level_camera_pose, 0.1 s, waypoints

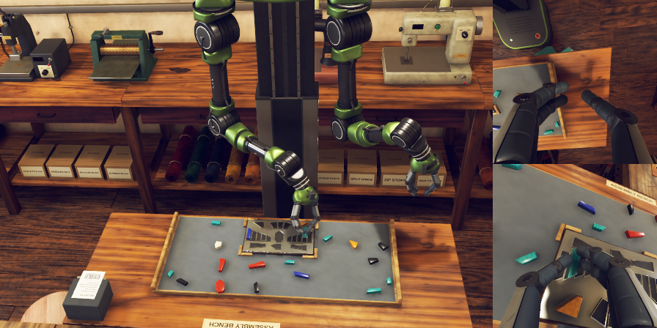R 105 1427 1469, -8 71 -70, -94 -28 -18, 7, tips 0 -12 145, 12 11 146, -12 12 147. L 493 1298 1492, 0 100 0, 95 0 -32, 19, tips 0 19 146, 12 -17 147, -12 -18 147. Base. Camera 2356, -4 61 79, 100 7 0
R526857617492571430406472482007t500500500i500500500m500500500 L623824623500600500595500468019t500500500i500500500m500500500 B500500500

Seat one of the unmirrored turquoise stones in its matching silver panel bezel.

R526859617492571430406472482000t500502499m500496499 L623825623500600500595500467019 B500501500
